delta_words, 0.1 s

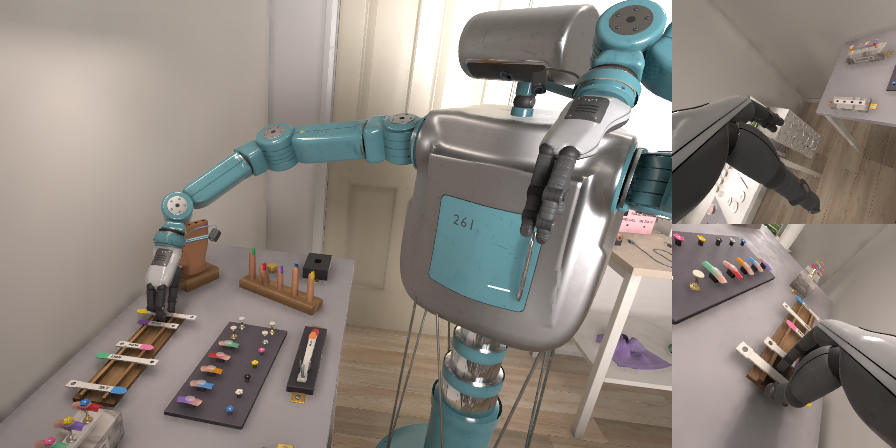R -324 506 763, 0 100 -1, -10 -1 -99, 12, tips 15 28 125, 15 65 125, 7 44 74. L 256 139 455, 0 100 0, 63 0 78, 96, tips 15 12 123, 21 -106 124, 4 -106 125. Base. Camera 532, 3 35 94, 100 -7 0

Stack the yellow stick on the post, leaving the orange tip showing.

R right 0 close 6t500505499i500496499m500500500 L right 0 B500500500
